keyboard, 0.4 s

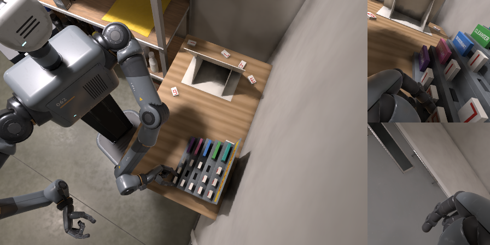R -395 1030 -130, 93 21 -29, -26 -14 -95, 23, tips 16 19 123, 26 74 125, 6 44 75, -13 40 67. L -52 1097 76, 80 51 -33, -29 -16 -94, 14, tips 18 -25 124, 25 -67 125, 6 -45 63, -14 -43 56. Base. Camera 1145, 0 95 31, 100 0 0

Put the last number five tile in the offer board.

L> f6 s1 x14 thumb -2 0 -1
